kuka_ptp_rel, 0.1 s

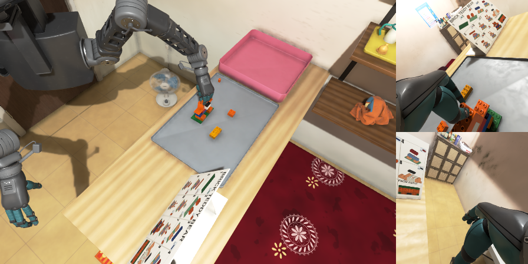R joints 97 16 -83 80 -119 84 -116, 637 10 1011, 0 0 -100, 100 0 0, 96, tips 15 -12 123, 21 106 124, 4 106 125, -13 107 122. L joints 151 21 101 120 -93 -56 -129, 229 650 913, 1 2 -100, -97 -25 -2, 3, tips 16 -35 124, 16 -59 125, 7 -45 62, -10 -43 55. Torso joints 229. Base. Camera 950 424 1781, -53 16 -83, 21 98 5

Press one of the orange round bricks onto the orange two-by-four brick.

L: PTP_REL {A1 -0.04, A2 0.03, A3 -0.03, A4 -0.19, A5 -0.10, A6 -0.06, A7 0.18}
L: GRIP(0.0)
L: SET_thumb({thumb_x -1.4, thumb_y 8.1, thumb_z 2.2})
L: SET_index({index_x -0.4, index_y -7.1, index_z 3.0})
